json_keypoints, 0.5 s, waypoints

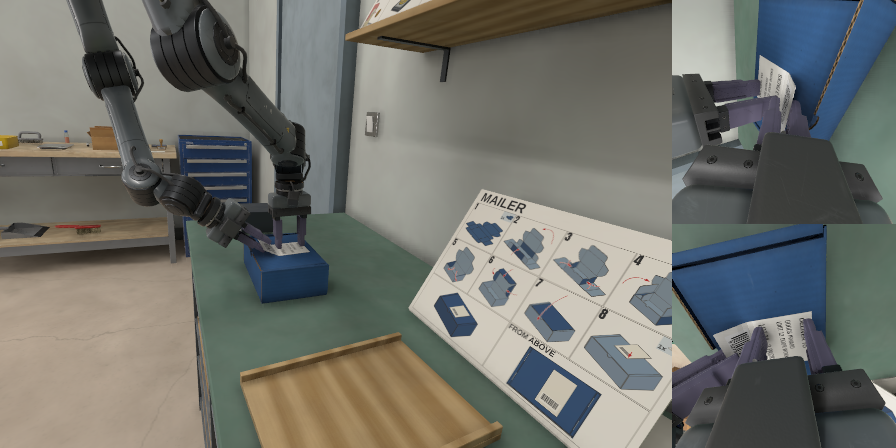R 437 -48 87, 3 -1 -100, 97 -23 3, 48. L 363 -49 95, 80 -18 -58, -56 13 -82, 12. Base. Camera 10 -796 395, 58 76 -29, 81 -59 6
{"right": {"points": [433.0, -46.5, 206.8, 403.8, -40.1, 85.8, 469.5, -55.3, 88.0]}, "left": {"points": [266.9, -27.8, 163.7, 353.7, -46.9, 81.4, 371.8, -51.1, 107.8]}, "base": [0.0, 0.0, 0.000]}

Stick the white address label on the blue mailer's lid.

{"right": {"points": [419.1, -43.5, 211.1, 390.0, -36.9, 90.0, 455.7, -52.2, 92.2]}, "left": {"points": [195.9, -12.8, 183.8, 275.0, -30.2, 90.3, 308.7, -38.0, 139.6]}, "base": [0.2, -0.1, 0.000]}
